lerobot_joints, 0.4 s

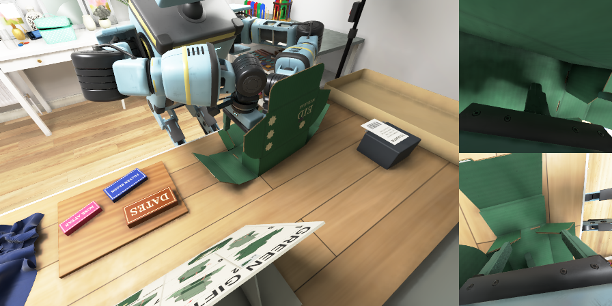R joints 139 26 -102 90 -68 90 -28, 520 -117 96, -17 0 -98, -98 2 17, 101. L joints 127 19 -102 94 -92 55 -104, 553 -31 16, 17 -38 -91, -2 -92 38, 0. Torso joints 293. Base. Camera 888 -439 503, -57 44 -69, 63 77 -2
{"right_j1.pos": 138.6, "right_j2.pos": 26.5, "right_j3.pos": -101.5, "right_j4.pos": 89.8, "right_j5.pos": -68.1, "right_j6.pos": 89.8, "right_j7.pos": -27.5, "right_grip.pos": 92, "left_j1.pos": 127.5, "left_j2.pos": 18.8, "left_j3.pos": -101.5, "left_j4.pos": 93.5, "left_j5.pos": -91.8, "left_j6.pos": 54.9, "left_j7.pos": -103.5, "left_grip.pos": 0, "t1.pos": 293.1, "forward.pos": 0.0, "left.pos": 0.0, "turn_left.pos": 0.0}

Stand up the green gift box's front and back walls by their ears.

{"right_j1.pos": 138.3, "right_j2.pos": 25.8, "right_j3.pos": -102.7, "right_j4.pos": 87.8, "right_j5.pos": -68.7, "right_j6.pos": 88.7, "right_j7.pos": -29.2, "right_grip.pos": 71, "left_j1.pos": 126.6, "left_j2.pos": 18.1, "left_j3.pos": -102.3, "left_j4.pos": 92.6, "left_j5.pos": -92.3, "left_j6.pos": 54.6, "left_j7.pos": -103.7, "left_grip.pos": 0, "t1.pos": 293.0, "forward.pos": -0.1, "left.pos": -0.1, "turn_left.pos": 0.0}
